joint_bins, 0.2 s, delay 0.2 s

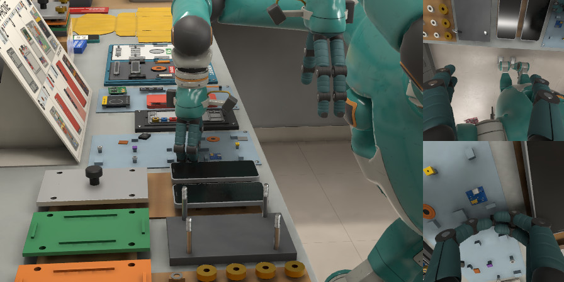R joints 119 42 -76 102 93 -89 13, 464 1 -5, 0 0 -100, 29 96 0, 2, tips 0 -11 130, 12 8 131, -12 8 131. L joints 133 94 -52 135 -44 106 -8, 293 228 200, 0 0 -100, 0 -100 0, 126, tips 0 75 145, 12 -74 147, -12 -74 147. Torso joints 340. Base. Camera 561 1205 526, -10 -92 -38, -99 11 1

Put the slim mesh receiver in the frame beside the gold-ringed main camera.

131 135 132 129 133 124 136 0 128 128 128 128 128 128 128 128 128 128 128 128 128 128 128 128 255 128 128 128 128 128 128 128 128 128 128 128 128 128
